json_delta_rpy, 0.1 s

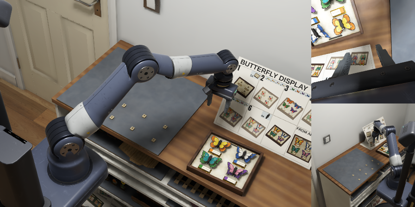R 558 -329 160, 0 0 -100, -6 100 0, 60. Base. Camera -619 -777 1443, 59 37 -72, 55 -83 3

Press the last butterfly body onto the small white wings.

{"arm": {"position": {"x": 1.5, "y": 3.8, "z": 0.3}}}
